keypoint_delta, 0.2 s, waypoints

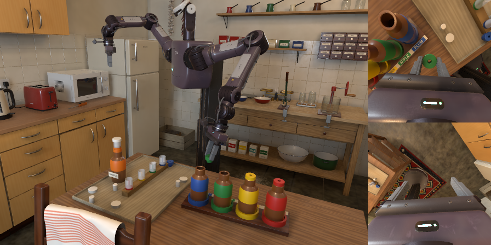R -495 151 1776, 0 100 0, -33 0 94, 110. L 126 476 1058, -28 96 -9, -32 -1 95, 36. Base. Camera 646, 1 29 96, 100 -3 0

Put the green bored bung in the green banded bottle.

R501500500 L511490485504500479510500503 B500500500
